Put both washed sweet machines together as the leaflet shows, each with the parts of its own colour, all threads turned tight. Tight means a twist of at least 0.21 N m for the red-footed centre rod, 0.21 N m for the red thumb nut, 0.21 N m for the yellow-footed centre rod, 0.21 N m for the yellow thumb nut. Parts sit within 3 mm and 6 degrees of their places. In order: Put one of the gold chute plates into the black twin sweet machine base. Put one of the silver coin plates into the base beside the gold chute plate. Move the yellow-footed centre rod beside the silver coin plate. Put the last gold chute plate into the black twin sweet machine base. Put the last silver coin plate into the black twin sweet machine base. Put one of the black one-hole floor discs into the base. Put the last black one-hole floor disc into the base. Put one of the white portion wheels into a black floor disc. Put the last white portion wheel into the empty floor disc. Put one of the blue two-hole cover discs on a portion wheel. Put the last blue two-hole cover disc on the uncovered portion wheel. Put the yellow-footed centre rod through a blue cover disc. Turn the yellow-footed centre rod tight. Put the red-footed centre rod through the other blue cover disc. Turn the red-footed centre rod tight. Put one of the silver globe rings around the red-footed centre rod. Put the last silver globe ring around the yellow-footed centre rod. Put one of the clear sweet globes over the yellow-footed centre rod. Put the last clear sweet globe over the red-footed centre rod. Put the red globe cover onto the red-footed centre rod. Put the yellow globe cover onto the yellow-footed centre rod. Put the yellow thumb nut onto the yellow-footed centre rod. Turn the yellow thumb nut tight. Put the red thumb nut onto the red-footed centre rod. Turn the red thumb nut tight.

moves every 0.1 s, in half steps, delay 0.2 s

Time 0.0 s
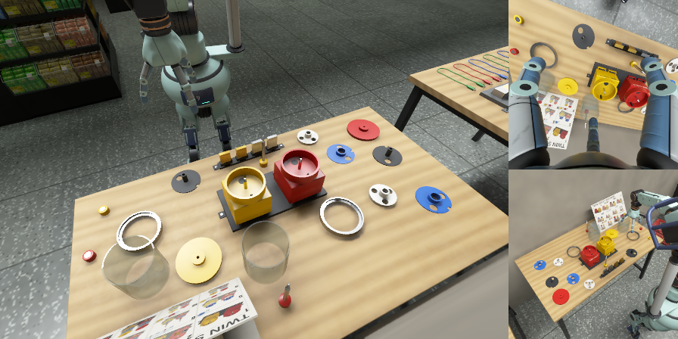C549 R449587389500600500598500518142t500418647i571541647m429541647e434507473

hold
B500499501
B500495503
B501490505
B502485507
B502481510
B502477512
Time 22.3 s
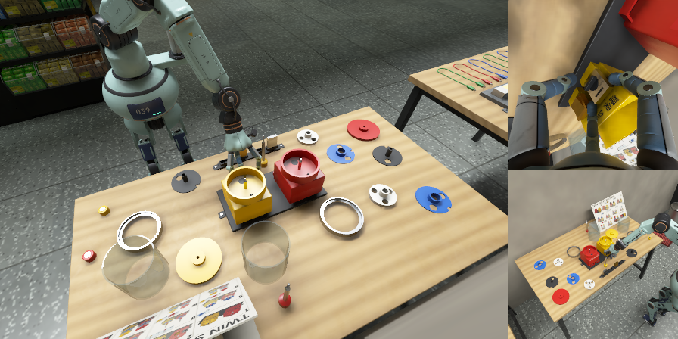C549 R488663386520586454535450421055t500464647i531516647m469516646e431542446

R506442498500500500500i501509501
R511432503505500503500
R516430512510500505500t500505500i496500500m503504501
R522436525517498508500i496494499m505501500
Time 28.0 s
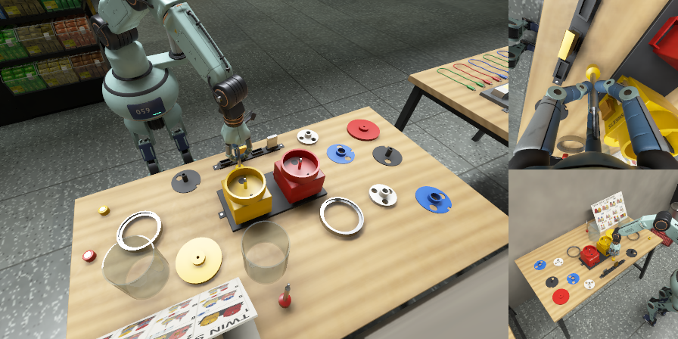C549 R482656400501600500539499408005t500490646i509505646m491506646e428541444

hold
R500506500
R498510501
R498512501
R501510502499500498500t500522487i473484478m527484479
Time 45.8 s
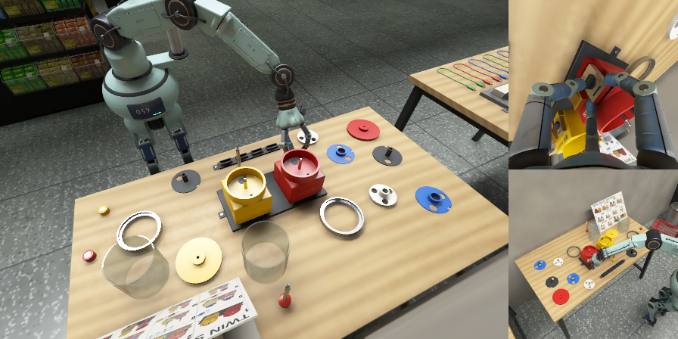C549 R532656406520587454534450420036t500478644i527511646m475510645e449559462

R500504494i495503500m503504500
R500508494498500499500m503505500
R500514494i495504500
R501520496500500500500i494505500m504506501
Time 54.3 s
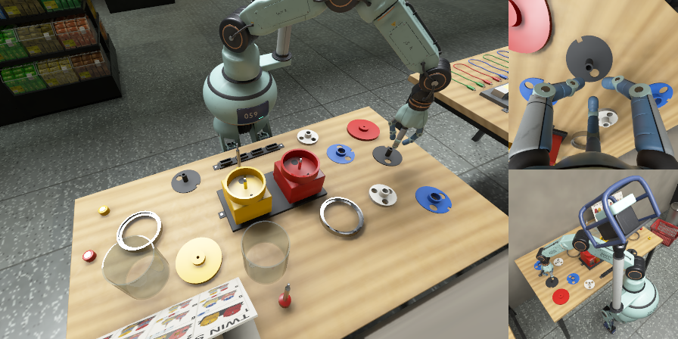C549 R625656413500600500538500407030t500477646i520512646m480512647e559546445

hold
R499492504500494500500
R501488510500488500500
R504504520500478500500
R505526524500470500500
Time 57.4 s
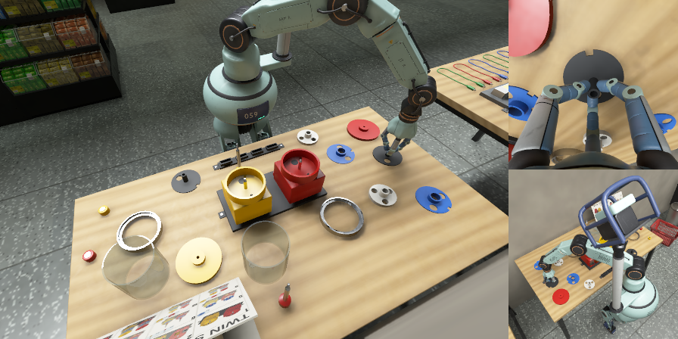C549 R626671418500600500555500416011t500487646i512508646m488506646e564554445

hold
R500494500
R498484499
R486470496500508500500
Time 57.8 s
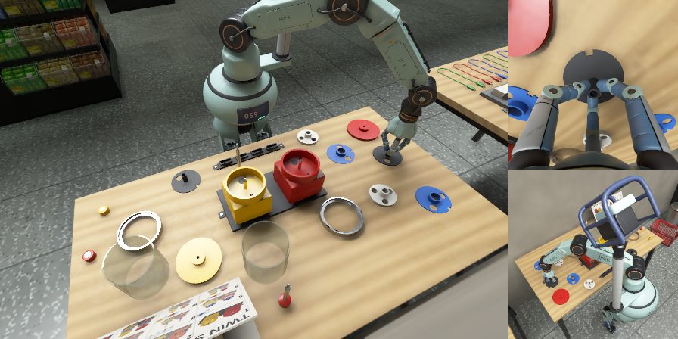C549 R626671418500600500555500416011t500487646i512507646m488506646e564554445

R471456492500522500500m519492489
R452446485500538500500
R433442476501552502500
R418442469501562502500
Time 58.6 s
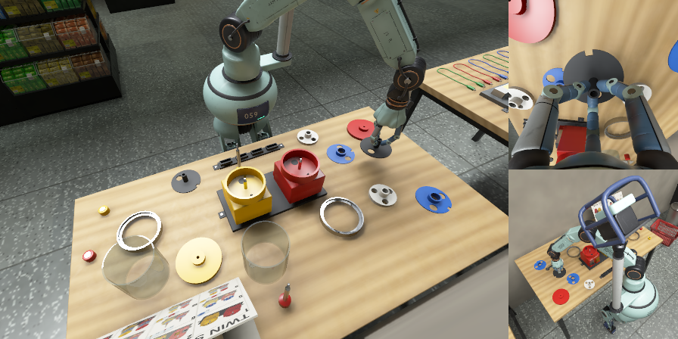C549 R604651410501600499499499400011t500487646i512507646m489506646e549532443

R408454464501572502500i482488487m519493489
R408454462501572502500
R406454463501572502500
R406456463501572502500
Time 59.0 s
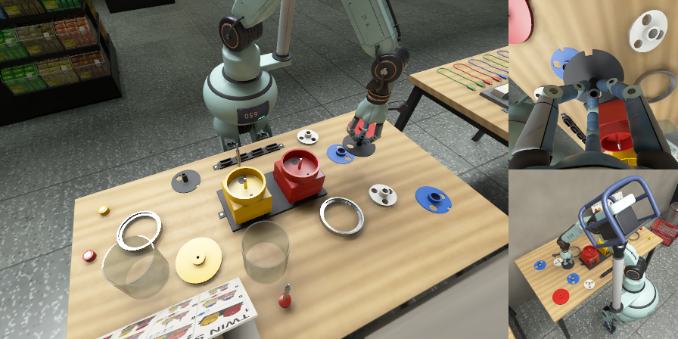C549 R583640402501600500447500415011t500487645i513507646m489506646e535520442

R405458461501574502500
R405462461501574502500
R403466461501576502500
R405472461501574502500
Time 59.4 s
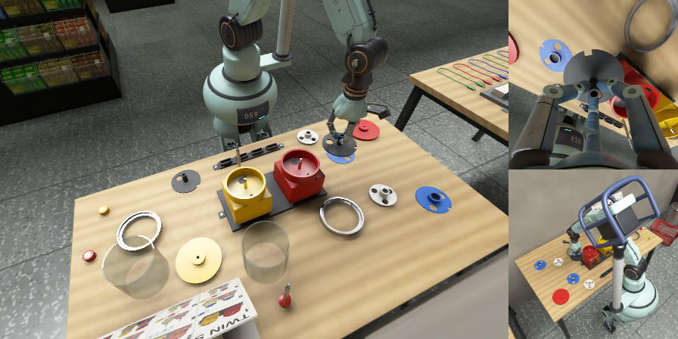C549 R562631394501600500410501456011t500487645i513507646m489507646e521511443

R407480460501572502500
R415496466499564502500
R434516473499550502500
R458524483501534502500
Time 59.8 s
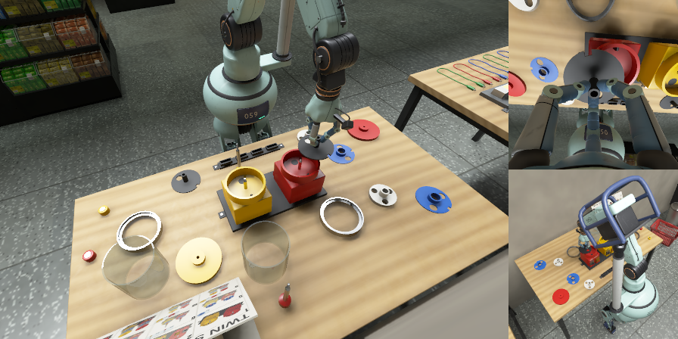C549 R541626385501600500401501511011t500487645i513507646m489507646e510507443

R479526492501518502500
R495520497
R499508498498500501500
hold
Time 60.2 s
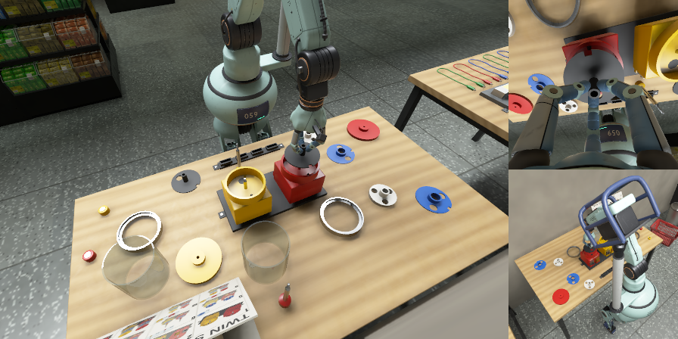C549 R533631382500600501405500532011t500487645i513507646m489507646e507508440

R500500500
hold
hold
Ri480488487m518493490
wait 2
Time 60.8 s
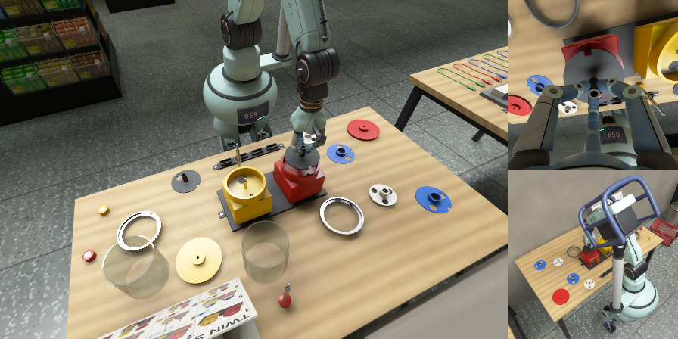C549 R533631382500600500405500532011t500487645i513507646m489507646e508508439

R499508502498498501500
R497516505498496501500
R499520504498496501500
R500522500
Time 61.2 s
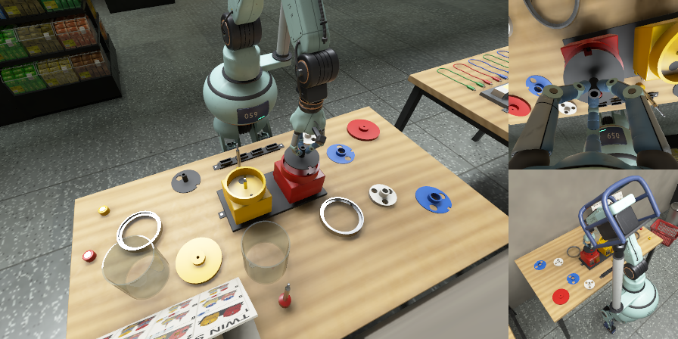C549 R533633382500600499405500531011t500487645i513507646m489507646e508509439

R500520500
R498518501
R498518501
R500516500
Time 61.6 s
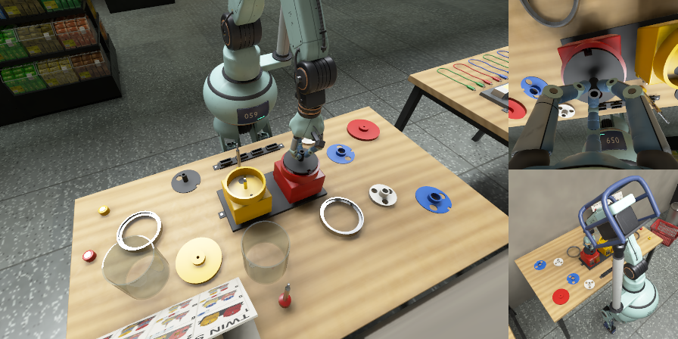C549 R533637382500600498404500529011t500487645i513507646m489507646e509510437

hold
R500502500
hold
hold
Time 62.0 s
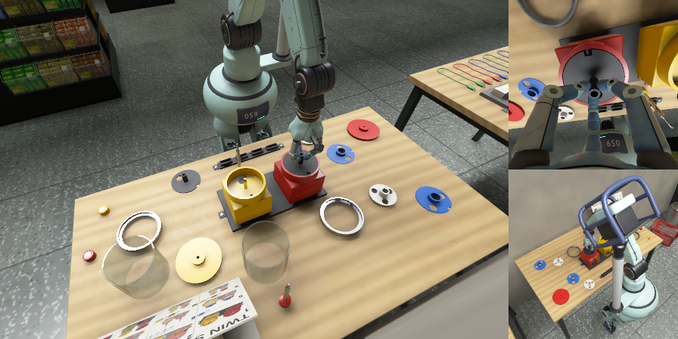C549 R533640382500600498404500529011t500487645i513507646m489507646e510512435

R500508500
R500516500
R502524499500498500500
R502528499
R502524499
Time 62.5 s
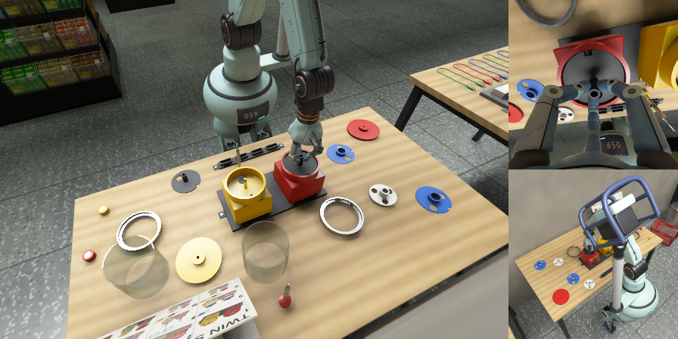C549 R533642382500600498404500529011t500487645i513507646m489507646e510512434

R500516500t501510495i485491491m514495493
R500508500t500503498i495497497m505498498
Rt500499500i501500500m499500500
Rt500497500i503501500m497502500
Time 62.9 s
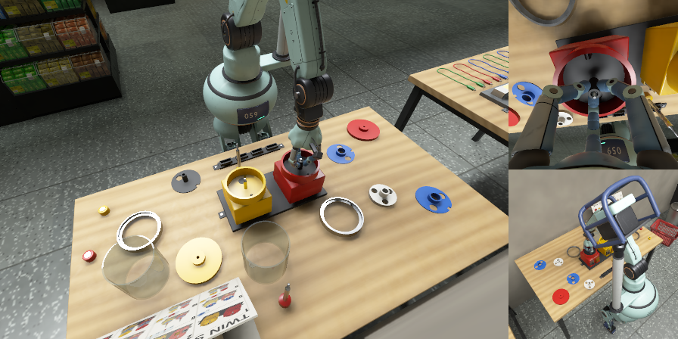C549 R533647382500600498404500528011t500487645i513508646m489507646e511515432

Rt500495500i504502500m496503500
Rt500493500i505503500m494504500
Rt500495501
Rt500497501i502501501
hold
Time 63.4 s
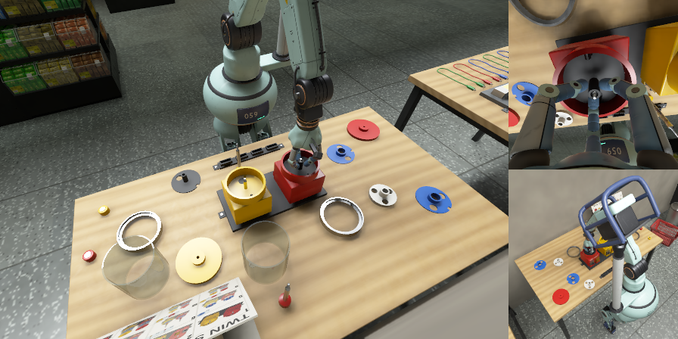C549 R533647382500600498404500529022t500481646i517510646m485509646e512515431

hold
R500490500
R500478500
R498464501
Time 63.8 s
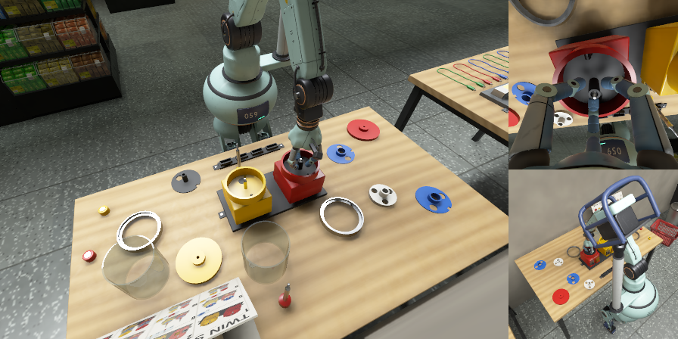C549 R533647382500600498404500529028t500478646i519511647m481511646e512515431

R492454500
R465450500500498500500
R435452500502496499500t500498500i501501499m498500500
R406466500502494499500
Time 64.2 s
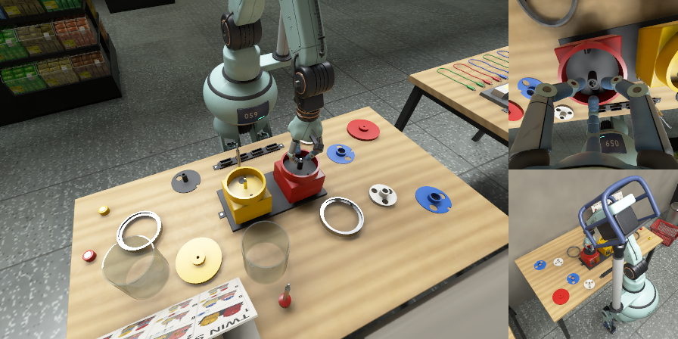C549 R532638382500600498404500528028t500478646i519511647m481511646e509511436

R388484501501494502500i501501500
R382498503501494502500
R383506505501494502500
R381514507501494502500
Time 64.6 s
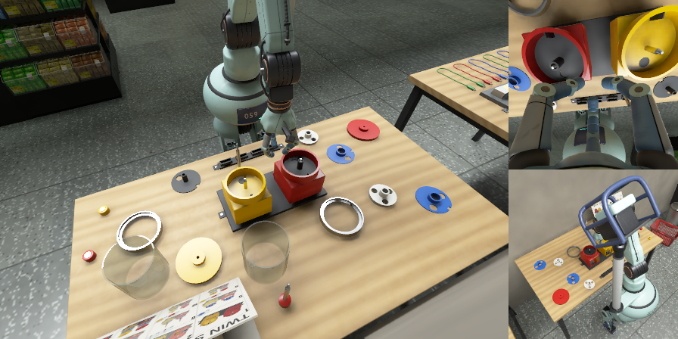C549 R510632383500600498403500524031t500476646i520512646m480511646e500506441

R379518508500494500500
R382520509501494502500
R384522508501494502500
R385526512501494502500
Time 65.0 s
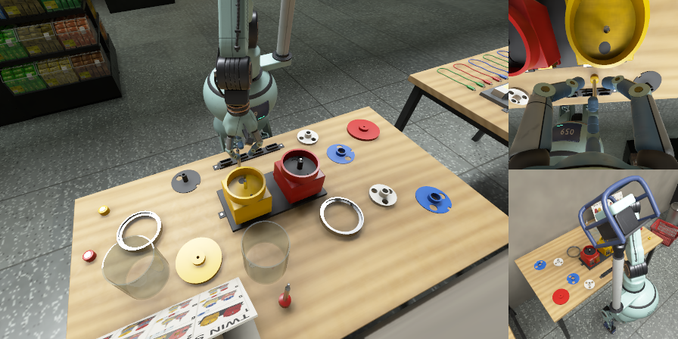C549 R484635384501600499402501520031t500476646i520512647m479511646e490505440

R383530513501496502500
R385534512501496502500
R387538512501494502500
R394548514501494502500
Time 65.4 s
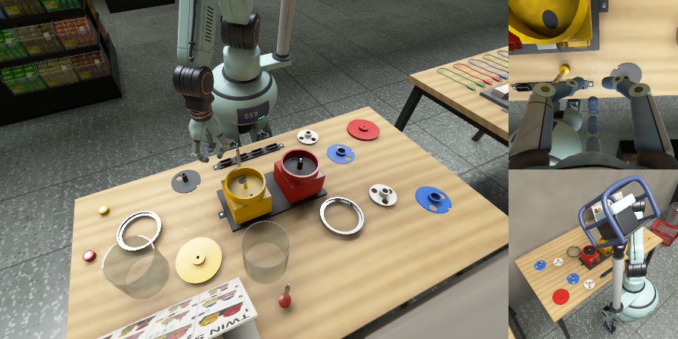C549 R459641387501600499401501516031t500476646i520512647m479511646e479508436

R404556513501496502500
R424560511501496502500
R448560507
R474548503
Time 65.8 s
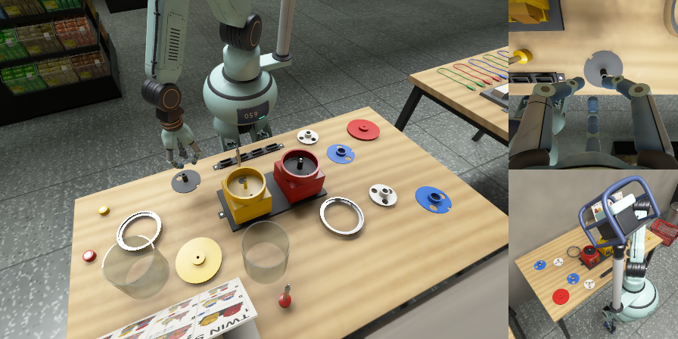C549 R437651390501600500401501512031t500476646i520512647m479511646e465515430

R490530501
R498514501
R500506500
hold
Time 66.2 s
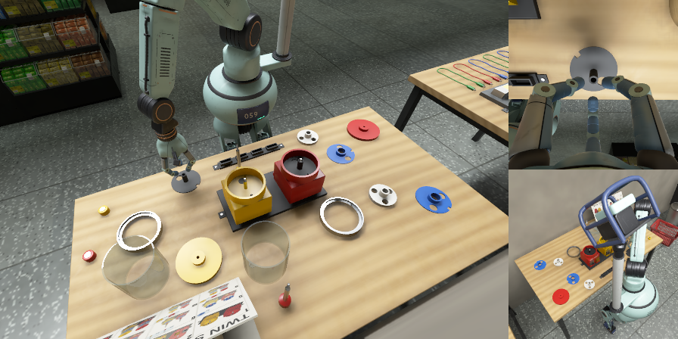C549 R431660390500600500401500511031t500476646i520512647m479511646e458522425

hold
hold
R500510500
R501522502
R499534502498500501500
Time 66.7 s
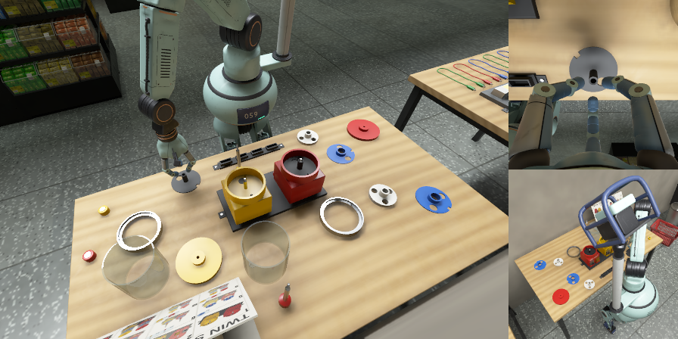C549 R431661390500600500401500512031t500476646i520512647m479511646e458523424

R499542502
R498536501
R500524500
R500512500
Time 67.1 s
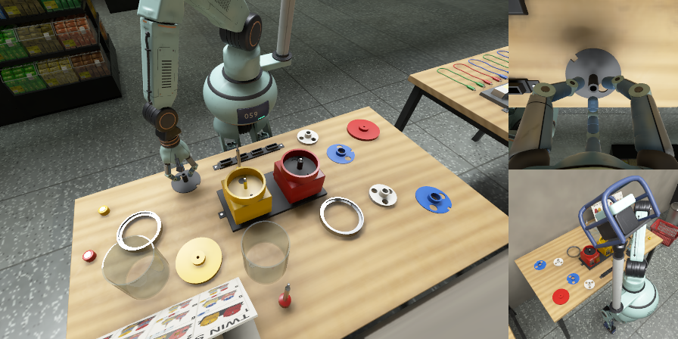C549 R431669391500600499401500512031t500476646i520512647m479511646e456527421

R500504500
hold
Rt500506500i495497500m505498500
Rt500512500i489494500m510495500
Rt500512500m510495500
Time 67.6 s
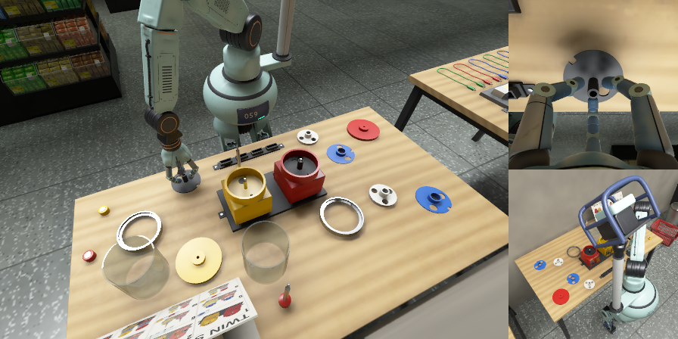C549 R431671391500600499401500511031t500476646i520512647m479511646e455530419

Rt500502499i496498498m503498499
Rt500506496i491495494m509495495
Rt500512493i484490490m516491490
Rt500516492i482489488m519489488
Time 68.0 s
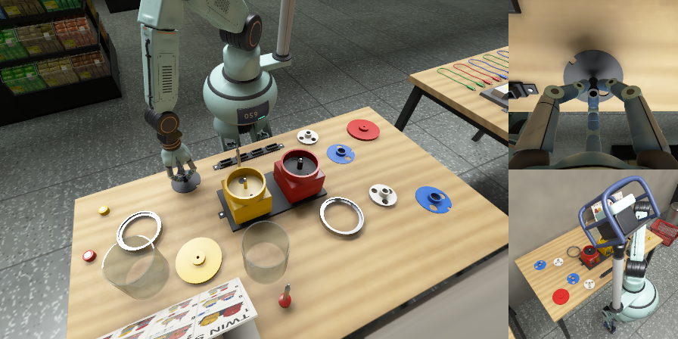C549 R431671391500600499401500511014t500485647i513508647m486508647e455530419

Rt500515492
Rt500512494i486491492m514491492
Rt500510495i489493494m511492493
hold
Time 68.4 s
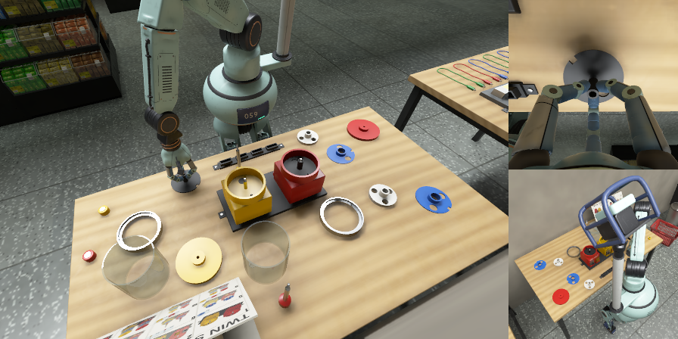C549 R431671391500600499401500511011t500486646i511507645m488508645e455530419

R500498500i489492493
R500488500
R502472499
R506446498500502500500
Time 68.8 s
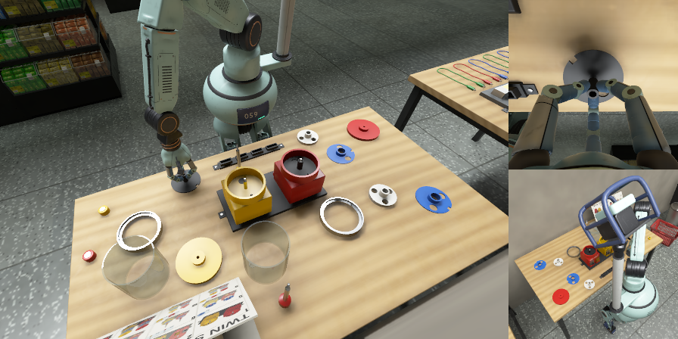C549 R431671391500600499401500511012t500486646i511507646m488507646e455530419

R513422494500504500500
R528406488500510500500t500511495i488491493m512491493
R544400479502514499500t500512493i487490491m514490491
R563410472501520498500t500514493i485489490m516489490
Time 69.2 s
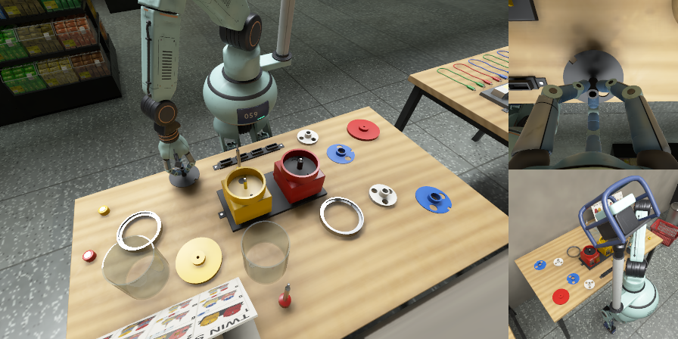C549 R433660390500600499401500513012t500486646i511507646m488507646e459522425

R575420464501526498500t500515492i484489489m516489489
R586434459502530499500i484489490
R593446454502534499500m516488489
R599458453499536498500
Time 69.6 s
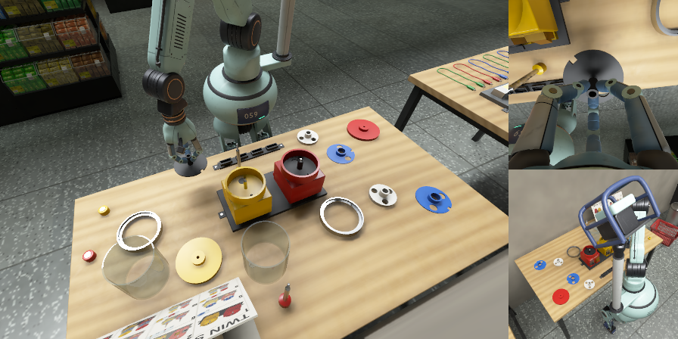C549 R445640384500600499404500528011t500486646i511507645m488507645e471510434

R600466450499536498500
R603476452501536498500
R601484452501536498500
R590496458499532498500
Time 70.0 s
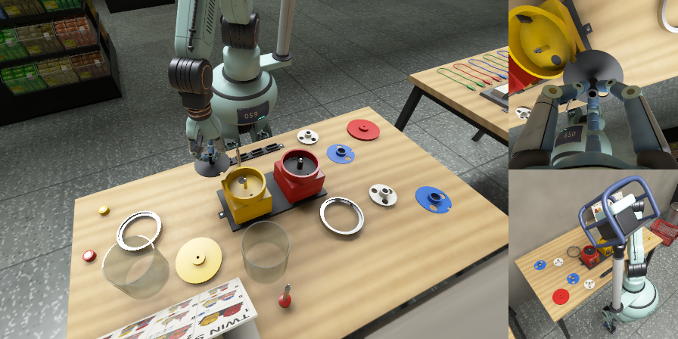C549 R467630374500600499415500552011t500486646i511507645m488507645e482508436

R577508463500526500500
R547518476500516500500
R520522490499508498500
R503514497i485488490
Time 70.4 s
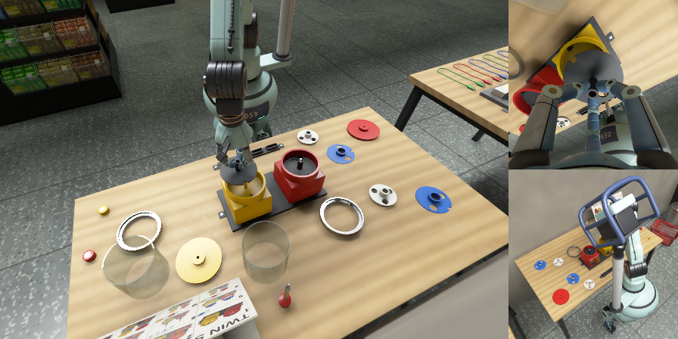C549 R487628365499600500429500571011t500486646i511507645m488507645e490511432

hold
R500500500
Rt500513493i488490492m512490491
Rt500511495i491492495m509491494
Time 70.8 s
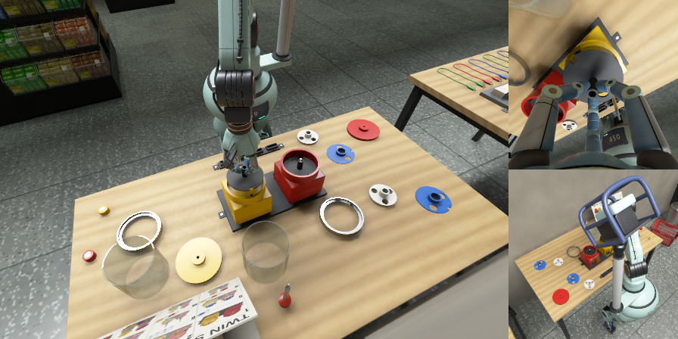C549 R489631363500600500432500573011t500486646i511506645m488507645e490512429

hold
hold
R499508502498498499500t500512494
R497516503493496498500
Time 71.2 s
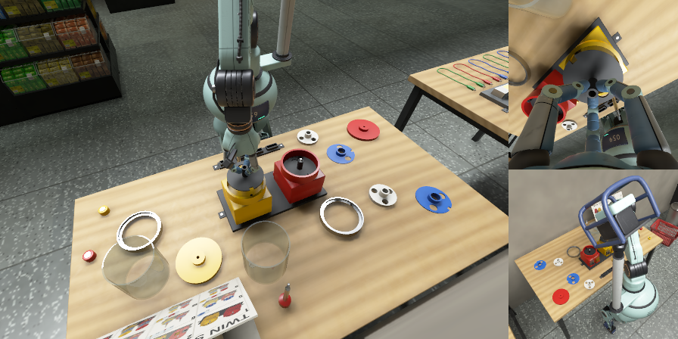C549 R489631363500600500432500573012t500485646i512506646m488506645e490512430

R496520501
R498520501
R500520500i491491494
R500518500
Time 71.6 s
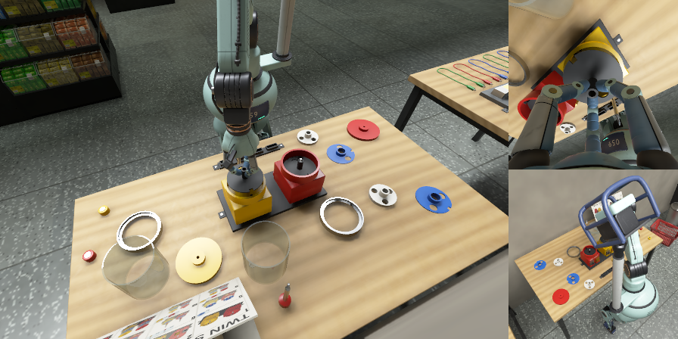C549 R489634364501600497430503572012t500485646i512506646m487506645e490513429

R500518500
R500514500
R500508500
hold
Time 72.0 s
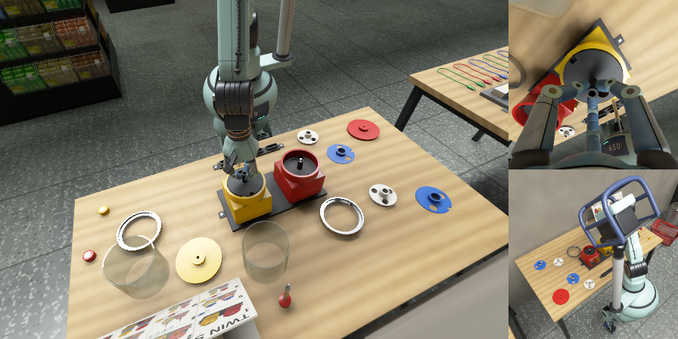C549 R489639364501600497430503572012t500485646i512506646m487506645e490515427

hold
hold
R500506500
R500516500498500501500
R500524500
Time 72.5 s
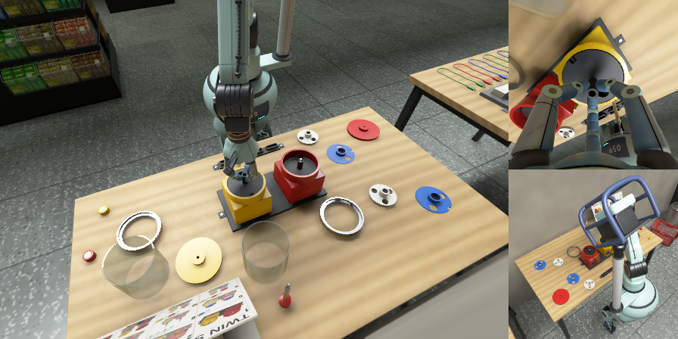C549 R489640364501600497430503572012t500485646i512506646m487506645e490515426

R500528500498500501500
R500524500
R500514500498500501500t500510495i494494496m507494496
R500506500t500503499i498498499m502498499
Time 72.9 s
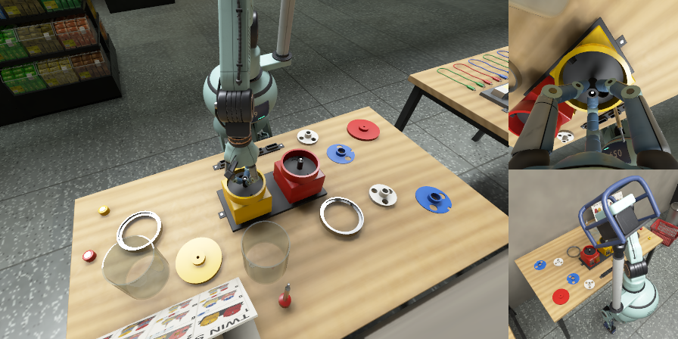C549 R489645364501600496430504572012t500485646i512506646m487506645e490517424

Rt500499500i501500500m499500500
Rt500497500i503501500m497501500
R500502500t500495500i504502500m496502500
Rt500494500i506504500m494504500
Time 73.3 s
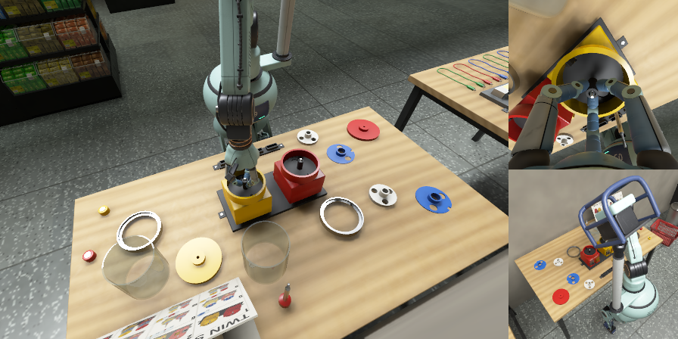C549 R489646364501600495430504572015t500484647i513507646m486507646e490518423

Rt500496500m496503501
hold
hold
hold
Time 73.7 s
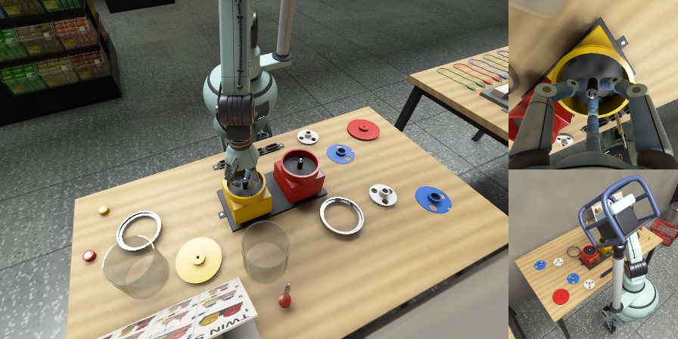C549 R489647363501600495430504572027t500478647i518510646m481510646e490518423

R500490500
R501478502
R501464504500498500500
R505456509500496500500
R516458533502488501500
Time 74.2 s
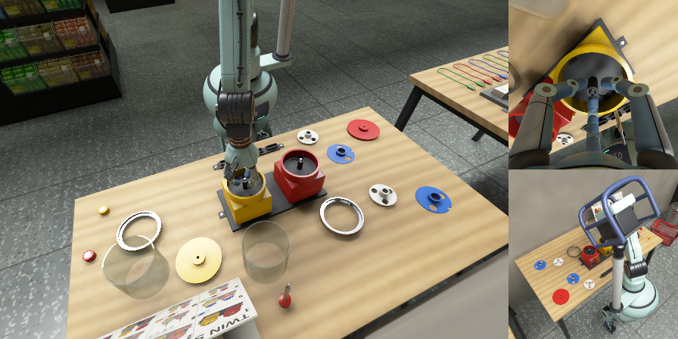C549 R489645363501600495430504572028t500478646i519511646m481510647e490517424

R530466562503478503500t500494500i505504500m495504500
R543482585504468505500
R553498597506464505500t500495500
R558508600506462505500
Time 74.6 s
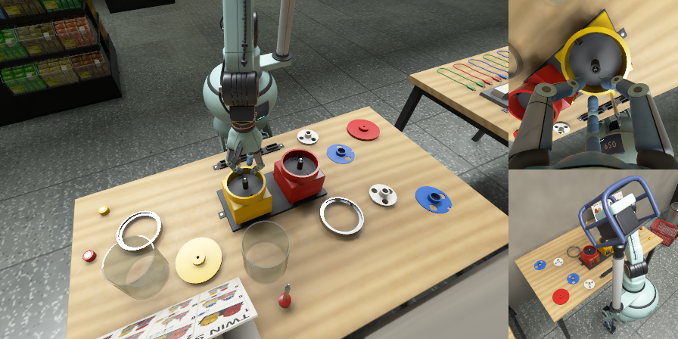C549 R492636371500600496424503565030t500477646i520511646m480511647e492510433

R562514599506460505500i501500500
R566520598507460504500
R566524593507462504500
R568526591507462502500
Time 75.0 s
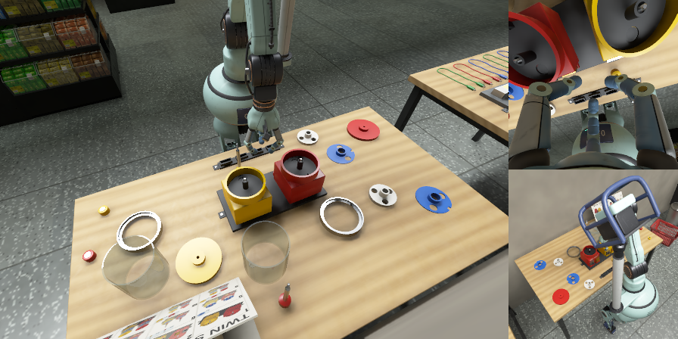C549 R505637393497600498408498540040t500472647i524514646m476514647e498504444

R570528590509462502500
R572528585509462502500
R574530583509464502500
R578534584509464502500
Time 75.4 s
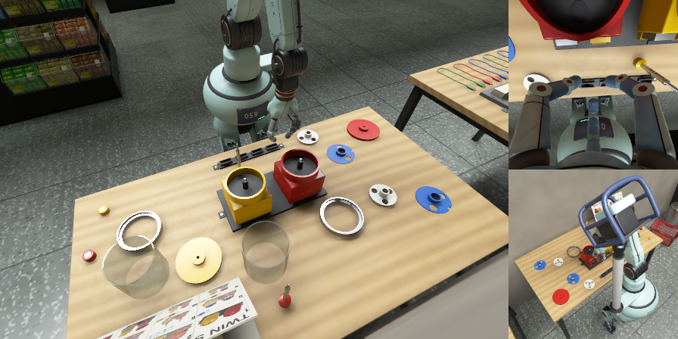C549 R520642413493600501401493512040t500472646i524514646m476514647e505503448

R578536582508464500500
R577540578508464500500
R575544572510466499500
R562544557508472500500
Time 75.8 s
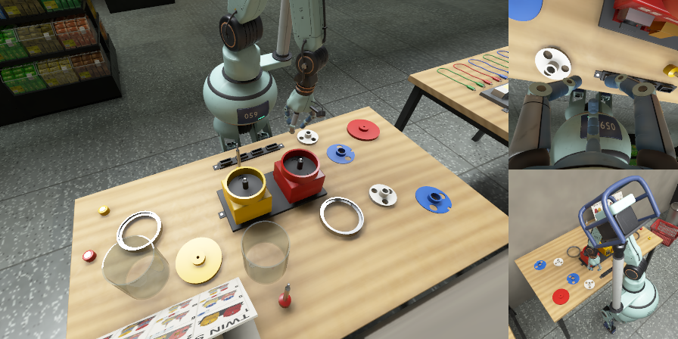C549 R536649431490599504402491483040t500472646i524514646m476514647e518506449

R548544542506480498500
R528536525504488499500
R513526511
R505514503501500498500
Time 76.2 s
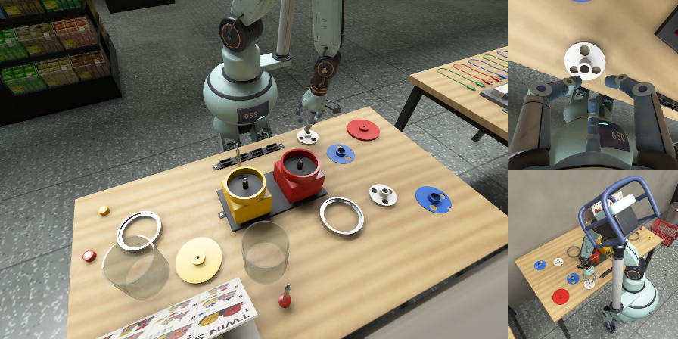C549 R548658444488599507407491463040t500472646i524514646m476514647e533514450

R502506499
hold
hold
hold
